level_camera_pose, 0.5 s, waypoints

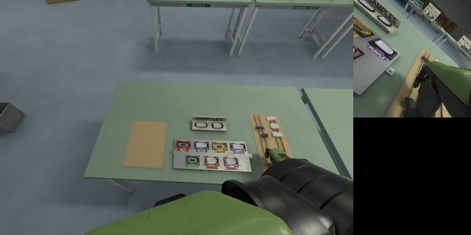R 468 784 234, 7 100 -1, 1 1 100, 16, tips 17 25 107, 17 69 108, 6 44 74, -10 40 66. Base. Camera 810, 0 84 54, 100 0 0
R617696308507600499501501600016t500500500i500500500m500500500r500500500 B500500500

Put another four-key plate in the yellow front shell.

R622697306508600498502502600016m500500499
